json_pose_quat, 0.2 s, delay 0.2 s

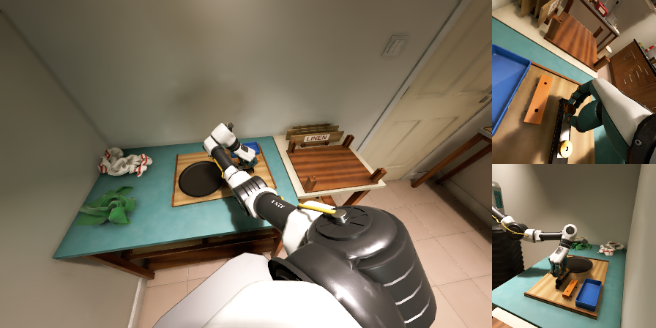R 497 -408 876, 0 0 -100, -67 -75 -1, 18, tips 15 30 124, 23 63 124, 6 62 123, -10 41 57, -21 40 52. Base. Head -38 47. Camera 63 -53 1493, 53 -42 -74, -62 -79 1
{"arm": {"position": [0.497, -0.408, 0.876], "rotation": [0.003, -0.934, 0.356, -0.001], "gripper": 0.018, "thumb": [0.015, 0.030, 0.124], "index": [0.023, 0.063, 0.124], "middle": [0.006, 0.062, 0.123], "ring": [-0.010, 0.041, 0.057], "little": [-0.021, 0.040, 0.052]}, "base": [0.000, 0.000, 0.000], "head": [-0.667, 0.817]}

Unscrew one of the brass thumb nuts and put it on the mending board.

{"arm": {"position": [0.497, -0.410, 0.876], "rotation": [0.000, -1.000, 0.019, -0.002], "gripper": 0.003, "thumb": [0.016, 0.046, 0.119], "index": [0.022, 0.057, 0.122], "middle": [0.006, 0.059, 0.122], "ring": [-0.010, 0.043, 0.055], "little": [-0.022, 0.042, 0.051]}, "head": [-0.665, 0.816]}
